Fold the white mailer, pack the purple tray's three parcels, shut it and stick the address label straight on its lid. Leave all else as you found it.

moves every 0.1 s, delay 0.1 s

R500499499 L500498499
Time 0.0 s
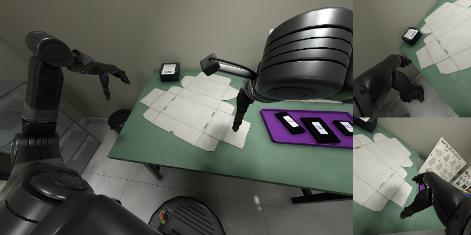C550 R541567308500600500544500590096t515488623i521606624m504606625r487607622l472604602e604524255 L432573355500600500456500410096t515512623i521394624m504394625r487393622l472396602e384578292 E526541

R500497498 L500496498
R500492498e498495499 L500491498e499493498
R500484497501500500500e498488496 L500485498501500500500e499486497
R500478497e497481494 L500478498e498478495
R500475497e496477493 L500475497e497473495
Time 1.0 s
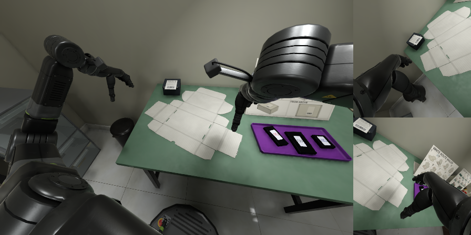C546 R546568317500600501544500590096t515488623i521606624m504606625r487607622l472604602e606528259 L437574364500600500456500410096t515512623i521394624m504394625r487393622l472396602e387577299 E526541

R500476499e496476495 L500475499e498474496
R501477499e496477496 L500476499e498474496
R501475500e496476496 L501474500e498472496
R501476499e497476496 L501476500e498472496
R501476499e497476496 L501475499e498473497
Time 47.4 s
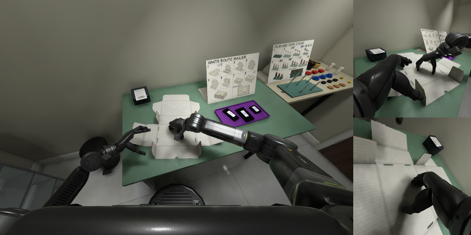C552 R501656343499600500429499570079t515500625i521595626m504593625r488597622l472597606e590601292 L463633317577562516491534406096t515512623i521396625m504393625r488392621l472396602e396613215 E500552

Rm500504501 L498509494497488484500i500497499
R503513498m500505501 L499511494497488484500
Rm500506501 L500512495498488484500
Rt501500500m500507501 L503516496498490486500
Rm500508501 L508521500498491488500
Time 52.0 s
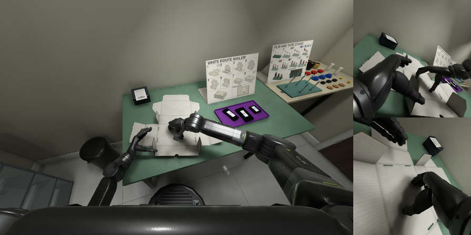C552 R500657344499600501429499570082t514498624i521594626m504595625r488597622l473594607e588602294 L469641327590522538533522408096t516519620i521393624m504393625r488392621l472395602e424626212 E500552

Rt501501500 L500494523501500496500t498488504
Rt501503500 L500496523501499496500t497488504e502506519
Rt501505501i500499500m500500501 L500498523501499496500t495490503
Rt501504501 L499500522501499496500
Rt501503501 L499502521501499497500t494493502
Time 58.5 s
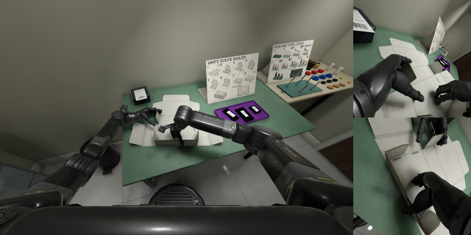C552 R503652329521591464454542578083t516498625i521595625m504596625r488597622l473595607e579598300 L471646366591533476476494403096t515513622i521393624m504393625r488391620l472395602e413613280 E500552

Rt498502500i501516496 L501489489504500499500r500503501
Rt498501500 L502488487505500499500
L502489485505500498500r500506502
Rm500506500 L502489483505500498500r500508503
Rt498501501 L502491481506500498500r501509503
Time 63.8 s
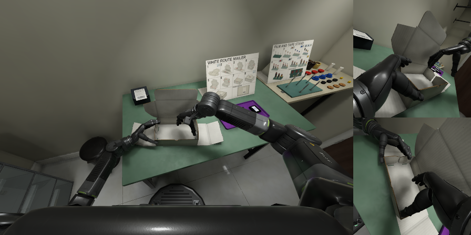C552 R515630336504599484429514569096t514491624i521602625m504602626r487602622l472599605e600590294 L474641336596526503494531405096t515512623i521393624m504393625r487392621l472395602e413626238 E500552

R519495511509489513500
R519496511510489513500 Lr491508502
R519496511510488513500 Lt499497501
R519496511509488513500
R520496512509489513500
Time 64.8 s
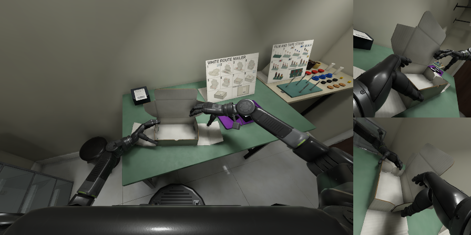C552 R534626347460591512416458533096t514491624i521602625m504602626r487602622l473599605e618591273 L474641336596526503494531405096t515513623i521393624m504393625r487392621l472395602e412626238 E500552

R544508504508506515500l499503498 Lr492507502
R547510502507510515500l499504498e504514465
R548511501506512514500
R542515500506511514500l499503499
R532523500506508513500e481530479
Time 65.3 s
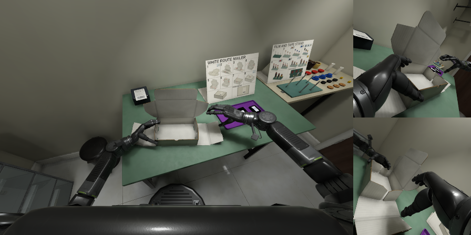C552 R556628349441574531434433533096t515491624i521602625m504602626r487602622l472602604e620599256 L474641336596526503494531405096t515513622i521393624m504393625r487392621l472395602e412626238 E500552

R519530499506505511500l500499500e473534488
R507534499505502509500e470531497
R499527499503500506500e475522502 Lt500496501
R497514501l500498501e486512503 Lt500495501
Re496503501
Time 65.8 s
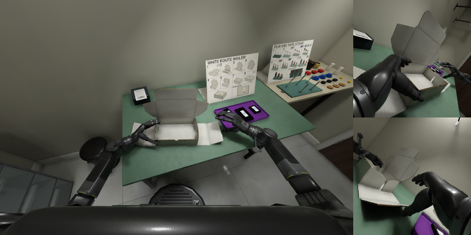C552 R566640349432560542450420532096t515491624i521602625m504602626r487602622l472601604e609612251 L474641336596527503494531405096t515514622i521393624m504393625r487392621l472395602e412626238 E500552

R498501501500500500500 Lt499495502
R498500501 Lt499494502
hold
Lt500493502
Lt500493502
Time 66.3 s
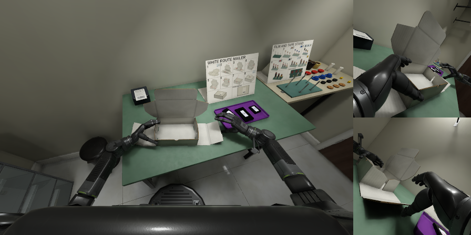C552 R565642349431558543451419531096t515491624i521602625m504602626r487602622l472599605e607614251 L474641336596526503494531405096t515513623i521393624m504393625r487392621l472395602e412626238 E500552

hold
R499500502
Lr493508502
Lt500495501
hold
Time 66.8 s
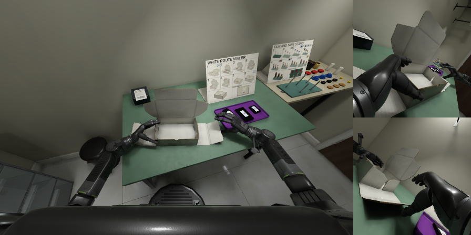C552 R565642349431558543451419531096t515491624i521602625m504602626r487602622l472599605e607614251 L474641336596526503494531405096t515511623i521393624m504393625r487392621l472395602e412626238 E500552

hold
Lt500496501
hold
Lt500495501
hold
hold
Lt501495502
Lr493508503
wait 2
R482506503500499500500 Lt500495501
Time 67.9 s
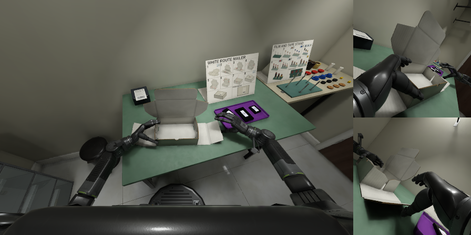C552 R565642349431558543451419531096t515491624i521602625m504602626r487602622l472599605e607614251 L474641336596526503494531405096t516511624i521393624m504393625r488391621l472395602e412626238 E500552

R467512505 Lt500496501
R463511504e488509504
R472504502500499499500e494505501 Lt500498500
R479501500500498500500e496503502
R481502500500497500500t501501500e494503505 Lr492509502
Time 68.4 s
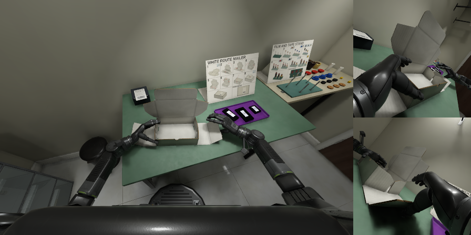C552 R553645350430558542450419530096t514491624i521602625m504602626r487602622l472599605e603616252 L474641336596526503494531405096t516511623i521393624m504393625r488392621l472395602e412626238 E500552

R484502501500495500500e494501509
R487501501499493500500 Lt499496501
R491498501499494500500
R493494501500496500500t502503501 Lt499494502
R494490501t503505502
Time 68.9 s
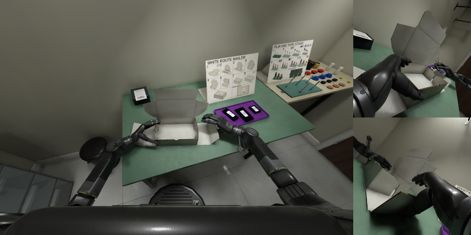C552 R547646349427559535447419526096t513488623i521602625m504602626r487602622l472599605e601617256 L474642336596527503495531405096t516511623i521393624m504393625r488392621l472395602e412626238 E500552

R493487501500497501500
R492485501500496501500t505509503
R490484502500495501500t505511503 L500508501
R488483501499494501500t506513503
R486484501499492501500t507513504
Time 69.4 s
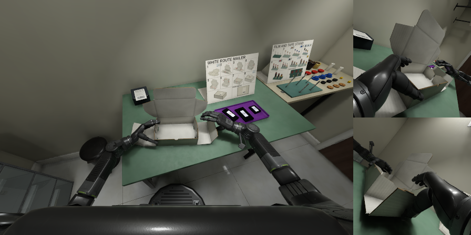C552 R545640349426559532445419522096t512485622i521602625m504602626r487602622l472599605e603615258 L474641336596527503494531405096t515512623i521393624m504393625r487391620l472395602e412626238 E500552

R485485501500491501500t507514504 Ll499498499
R484486501500491502500t507511503
R483487500500490502500t505507501 Lr493511504
R481488500499488501500t504503500 Ll500501500
R480490501499486501500t503500499
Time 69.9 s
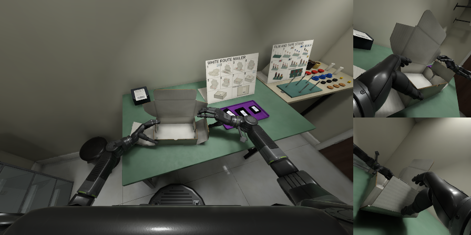C552 R539632349422559520443419514092t516496625i521602625m504602626r487602622l472599605e603613265 L474642336596527503494531405096t515510624i521393624m504393625r487391621l471393601e412626238 E500552

R479491500499485501500t503499500
R479493500500486501500t502500500e488494526 Lt500496501r493511503l501500501
R480494500500487501500 Ll500499500
R483497500t501501500 Lr494511502
R487498501 Lt500497501
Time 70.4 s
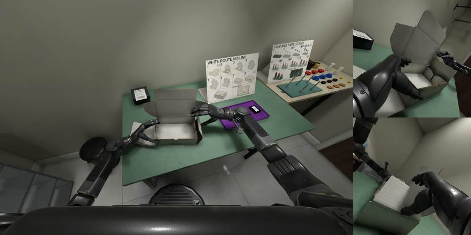C552 R530627347419559503441419502092t518495624i521602625m504602626r487602622l472599605e597609277 L474641336596527503494531405096t515510624i521393624m504393625r487392621l472395601e412626238 E500552

R502497501499503500500t500501500
R516496501500508500500t499500500
R524498501500513500500
R524500501500516501500 Lt500497501
R523502501500517501500t499501500 Lr493508503
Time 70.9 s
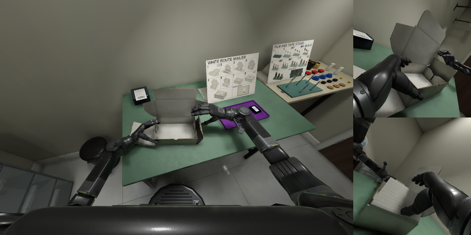C552 R532626348420559507441419505092t517495624i521602625m504602626r487602622l472599605e600610273 L474641336596526503494531405096t515511623i521393624m504393625r488393621l472394601e412626238 E500552

R522503502500517500500t499501500
R520503502500517499500t499500500e515500472 Lt500497500
R520504502499517498500t499497500 Lt500498500
R520505502499516498500
R519505502499515498500t499497500 Lt499499500
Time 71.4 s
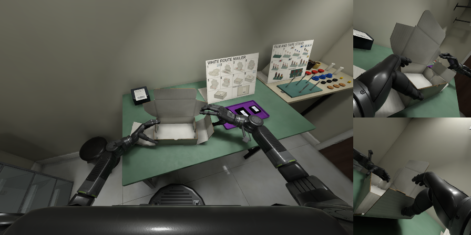C552 R542627349424559528444419520092t516495624i521602625m504602626r487602622l472599605e608611258 L474641336596526503494531405096t516511623i521393624m504393625r488392621l472394601e412626238 E500552

R512503502499510499500 Lt499498501
Lt499497501r493510502
R499500502500501500500 Lt499496501
Lt499495501
Lt499495501
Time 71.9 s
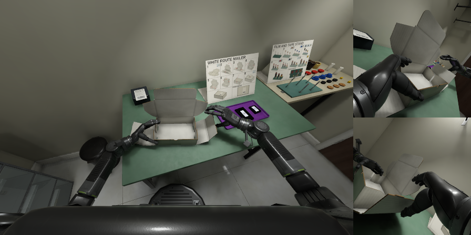C552 R549629350431561539447421531096t515491624i521602625m504602626r487602622l472599605e610611252 L474641336596526503495531405096t516512623i521393624m504393625r488392621l472394601e412626238 E500552

hold
Lt499495502
Lt499495502r493509503
hold
hold
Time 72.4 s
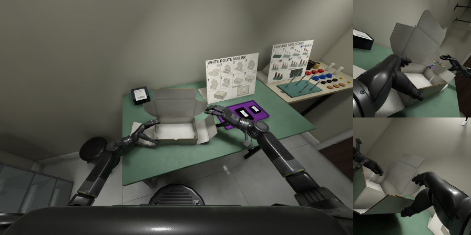C552 R549629350431561540447421531096t515491624i521602625m504602626r487602622l472599605e610611251 L474642336596526503494531405096t515511623i521393624m504393625r488392621l472394601e412626238 E500552

Lt500496501r493509503
R500500502t500502500i500498500r500499500l500505497
R512501502t500509500i500492500m500495499r500494500l500503499 Lt500497500
R528503502500501500500t500514500i500487500m500489499r500489500l500498502 Lt500498500
R537505501t500514501i500488500m500489500r500489500e509493497 Lt499499500
R536506501t500506500i500495500m500489500r500490500l500494503 Lt499499500
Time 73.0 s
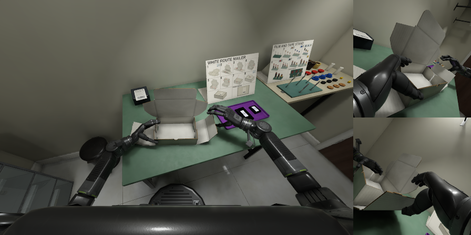C552 R554629350432561540448421531081t515500624i521594625m504597625r487596622l472602603e611611251 L474642336596526503494531405096t516510623i521393624m504393625r488391621l472394601e412626238 E500552

R527505502t500504500i500496500m500495500r500495500l500494503 Lr493510503
R517504502t500501500i500499500m500501500r500496500l500492503 Lt499497501
R508511502t500508500i500495500m500499500l500492503 Lt500496501
R503522501t500501500i500499500m500499500l501500500
R499529501t500506500i500497500m500497500l500498501 Lt500495501
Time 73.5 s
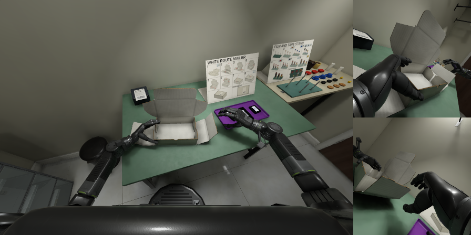C552 R566632350432561540448421531064t515508624i521586625m504589625r487586622l472591609e612609251 L474641336596526503495531405096t515511623i521393624m504393625r488392621l472394601e412626238 E500552

R497530501t500497500i500501500
R497521502l500496501 Lt499496501
R498510502 Lt499497501r493511502
R499502502500501499500
Lt499497501
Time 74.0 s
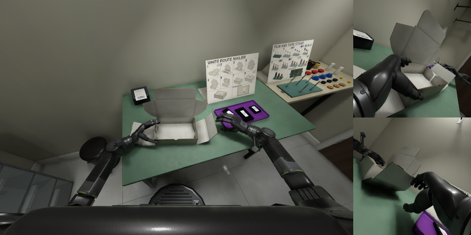C552 R566643350432561540448421531062t515509624i521585625m504586625r487586622l473588609e607613253 L474641336596527503495531405096t516510623i521393624m504393625r488392621l472394601e412626238 E500552

Lt499497501
R500499501 Lr492509503
hold
Lr492508503
Lt499497500
R499500501
hold
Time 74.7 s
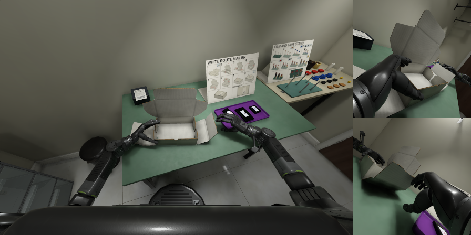C552 R566643350432561541448421532063t515508624i521585625m504586625r487586622l473588609e607613253 L474641336596527503494531405096t515510623i521393624m504393625r487392621l472394601e412626238 E500552

hold
Lt499499500
Lr493510503
hold
hold
hold
Lr493510502
hold
hold
hold
Lr493509503
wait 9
Lt498499500
hold
hold
hold
hold
hold
hold
hold
hold
Lt499499500
hold
hold
R493498501
R485497502e501500499
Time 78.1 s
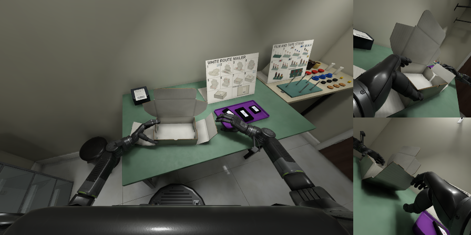C552 R566643350432561541448421532063t515508624i521585625m504586625r487586622l473588609e607613252 L474641336596526503495531405096t515510623i521393624m504393625r487392621l472394601e412626238 E500552

R478495501
R476493501 Lr493509503
R473490500
R471487501500499500500
R473489501499496500500
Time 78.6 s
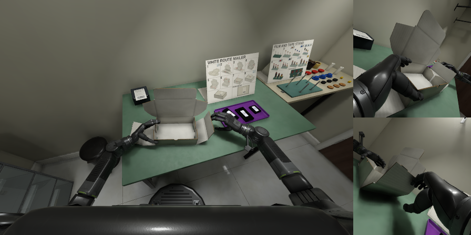C552 R555640350432561541447421532063t515508624i521585625m504586625r487586622l473588609e607614251 L474641336596526503495531405096t515511623i521393624m504393625r487392621l472394601e412626238 E500552

R478492501499492499500 Lr493510503
R482494502499489499500
R484495502500487499500
R483496502499487498500e497493524
R483498502499488497500e497493523
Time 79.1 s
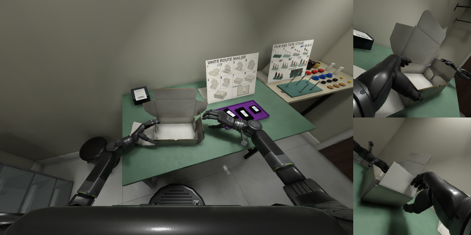C552 R545636349428562531443422525063t515508624i521585625m504586625r487586622l473588609e605613258 L474641336596526503495531405096t515511623i521393624m504393625r487392621l472394601e412626238 E500552

R483498502499489497500
R483499502499488497500
R481500501498486494500
R477502502498484492500
R475504501499484490500 Lr493511502
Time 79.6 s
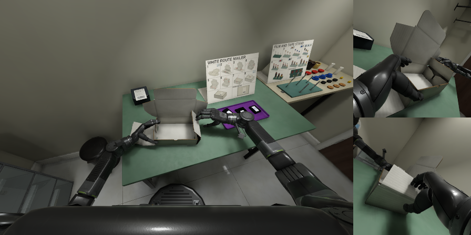C552 R536636349428568511433427511063t515508624i521585625m504586625r487586622l473588609e603610269 L474641336596526503495531405096t515511622i521393624m504393625r487392621l472394601e412626238 E500552

R475506501499485488500
R479507501500490488500
R482508501500495490500
R487507500500499494500 Lr493509503
Lr493508503
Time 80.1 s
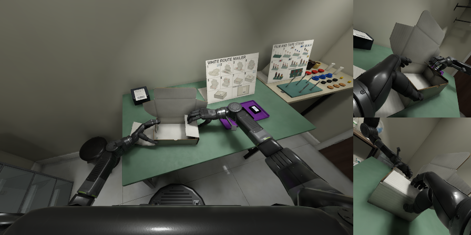C552 R527639348439579499421439498062t515508624i521586625m504585625r487586622l473588609e597607281 L474641336596526503494531405096t515511622i521393624m504393625r488393621l472394601e412626238 E500552

hold
hold
Rt500502500m500500501
R498502500500500498500t500501500i500496500m500496501r500496500l500496500
R497503500500500493500i500491500m500491500r500491500l500491500
R496505499500501487500i500488500m500488500r500488500l500489500e508490504
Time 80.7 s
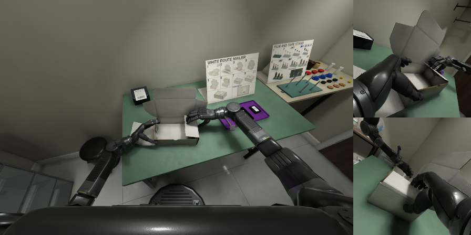C552 R525640349441581499419441499064t515507624i521585625m504586625r487586622l473588609e597607281 L474641336596526503494531405096t515511622i521393624m504393625r487392621l472394601e412626238 E500552

R497506500500501484500t501509500i500499500m500499499r500497500l500498500e509487507
R498506500500500483500
R498508500500500481500t501513500i500500499m500500499r501500500l500499500
R497509500500500480500t501508500i500496500m500497500r500498500
R497511501500500481500m500496500r500497500
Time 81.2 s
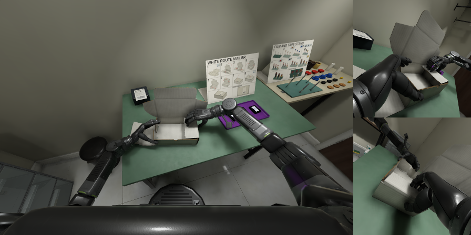C552 R525643348461592499408461499054t515512624i521580625m504582625r487578622l473580610e600601285 L474641336596526503494531405096t515511622i521393624m504393625r487392621l472394601e412626238 E500552

R498512501500500483500t501505500i500494500m500496500r500497500l500498500
R499514501500500485500t500505499m500497500r500496500l500497500
R499516501501500487500t500505499i500496499m500497500r500496500l500496500
R499517501500500492500t500506499i500498500m500497500r500496500l500496500
R499515501500500496500i500498500m500497500
